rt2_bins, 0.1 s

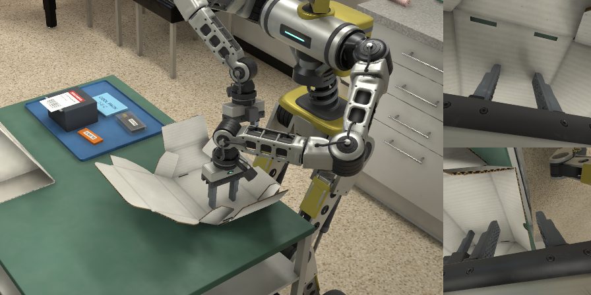R 304 35 90, 12 23 -97, -99 7 -10, 59. L 444 117 15, 0 -3 -100, 99 -11 0, 52. Base. Camera 1344 1138 1093, -55 -63 -56, -77 63 4

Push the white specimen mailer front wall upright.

0 128 128 128 128 128 128 119 128 128 128 128 128 128 134 128 128 128
